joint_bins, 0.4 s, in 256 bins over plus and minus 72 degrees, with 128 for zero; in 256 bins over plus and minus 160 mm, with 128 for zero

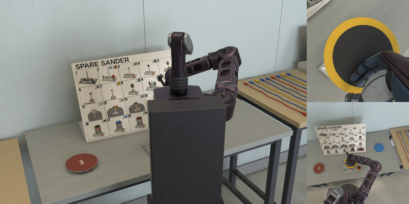R joints 109 24 -113 111 107 -62 149, 406 32 195, -25 68 -69, 24 -65 -72, 19, tips 13 23 105, 20 56 106, 5 54 105, -8 34 55, -18 33 50. Torso joints 694. Base. Camera -1098 160 952, 91 -6 -42, -8 -100 -4

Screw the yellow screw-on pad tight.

122 124 131 102 134 120 107 83 128 128 128 128 128 128 128 129 128 128 128 128 128 128 128 127 128 128 128
